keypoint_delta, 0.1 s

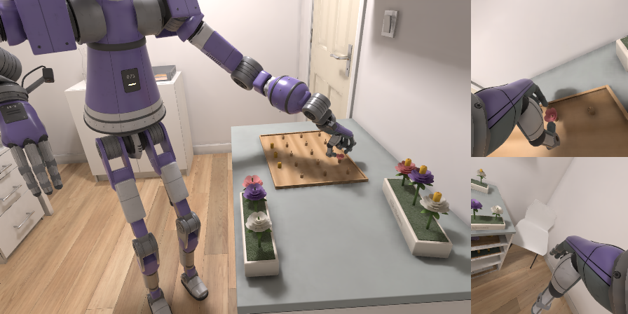R -377 269 485, 0 100 0, 61 0 -79, 96, tips 15 -12 123, 21 106 124, 4 106 125, -13 107 122. L 338 510 923, 0 100 -1, -92 0 -39, 22, tips 16 -21 107, 17 -72 108, 6 -44 74, -10 -40 66. Base. Camera 542, -3 47 88, 100 6 0

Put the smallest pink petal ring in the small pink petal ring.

R500500500 L501507501496500499504500502t500501500i500500500m500500500r500500500 B500500500
